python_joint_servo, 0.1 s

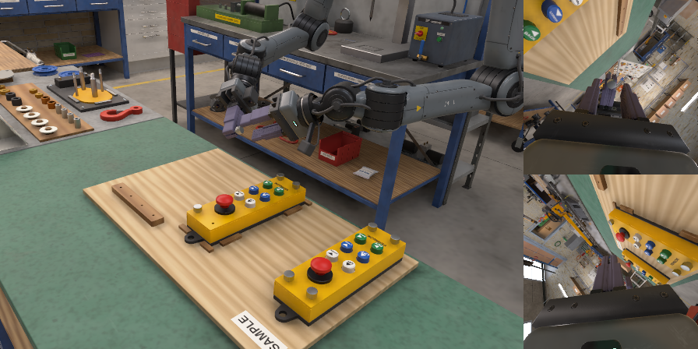R joints -1 17 -22 96 -34 -17 -48, 487 -18 176, 56 71 -43, -62 0 -79, 2. L joints -10 7 -8 104 -45 -25 -55, 458 28 196, 56 -70 -44, 61 0 79, 38. Torso joints 651. Base. Camera 911 820 565, -46 -75 -47, -87 50 5
right.servo_j([-0.014, 0.288, -0.384, 1.674, -0.591, -0.290, -0.834])
right.gripper.move(0.002)
left.servo_j([-0.167, 0.115, -0.140, 1.807, -0.784, -0.430, -0.958])
left.gripper.move(0.038)
torso.move(0.651)
base.move(0.000, 0.000, 0.000)

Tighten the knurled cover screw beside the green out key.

right.gripper.move(0.000)
left.servo_j([-0.147, 0.101, -0.156, 1.775, -0.766, -0.430, -0.974])
